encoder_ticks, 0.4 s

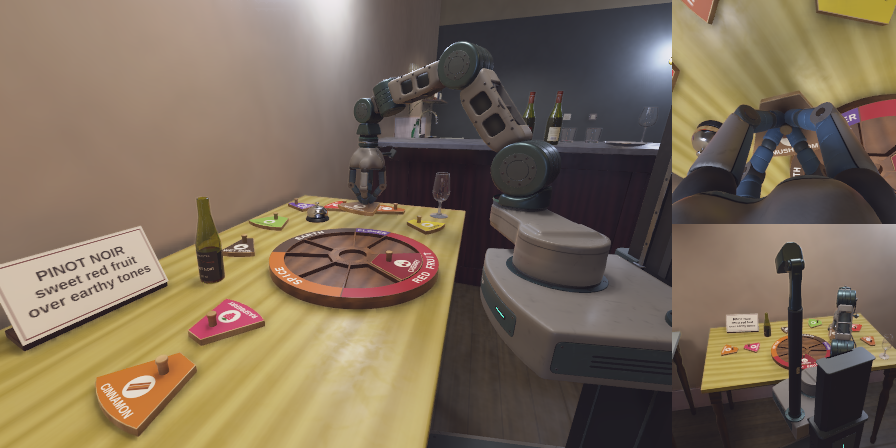R joints 85 -50 29 86 0 64 -119, 429 -418 99, 1 0 -100, 11 99 0, 7, tips 0 -10 157, 14 0 157, 0 16 157, -12 0 157. Torso joints 577. Base. Camera 373 599 342, 14 -94 -31, -99 -15 0
3016,1484,2380,3029,2048,2777,692,7,0,-10,157,14,0,157,0,16,157,-12,0,157,577,0,0,2048

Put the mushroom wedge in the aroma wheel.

2954,1468,2306,3129,2048,2754,1153,0,0,2,150,-5,0,146,0,-4,145,8,0,145,577,0,0,2048
